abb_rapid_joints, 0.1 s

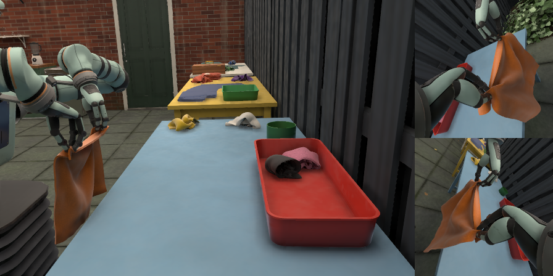R joints 107 81 -68 140 113 -65 49, 378 -90 211, 0 1 -100, 53 85 0, 0, tips 13 35 103, 17 46 105, 4 45 105. L joints 85 65 -38 143 113 -102 86, 375 87 210, 0 0 -100, -74 67 0, 2, tips 13 -34 103, 17 -48 105, 3 -49 105. Torso joints 166. Base. Camera 720 -766 425, -5 96 -29, 100 4 -4
T_ROB_R: MoveAbsJ [107.2,80.5,-68.1,139.5,112.8,-64.6,49.3], vmax, fine, tool0;
T_ROB_R: g_MoveTo 0.0;
T_ROB_R: Set_thumb [12.5,34.9,103.2];
T_ROB_R: Set_index [17.4,45.6,104.9];
T_ROB_R: Set_middle [3.6,45.5,104.6];
T_ROB_L: MoveAbsJ [85.1,64.6,-38.1,142.8,113.2,-102.3,86.4], vmax, fine, tool0;
T_ROB_L: g_MoveTo 1.9;
T_ROB_L: Set_thumb [13.0,-33.9,102.7];
T_ROB_L: Set_index [16.9,-47.7,104.5];
T_ROB_L: Set_middle [3.4,-49.1,104.7];
Set_torso [166.0];
Set_base [0.0,0.0,0.0];

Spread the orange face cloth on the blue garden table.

T_ROB_R: MoveAbsJ [104.8,78.9,-71.4,137.2,107.5,-61.8,46.7], vmax, fine, tool0;
T_ROB_R: Set_thumb [15.3,55.2,93.3];
T_ROB_R: Set_index [16.9,32.3,98.3];
T_ROB_R: Set_middle [4.1,38.2,101.2];
T_ROB_L: MoveAbsJ [79.8,62.5,-38.0,141.6,108.1,-102.6,83.5], vmax, fine, tool0;
T_ROB_L: g_MoveTo 0.0;
T_ROB_L: Set_thumb [15.8,-52.9,93.7];
T_ROB_L: Set_index [16.6,-34.0,98.5];
T_ROB_L: Set_middle [3.4,-42.4,101.4];
Set_torso [164.7];
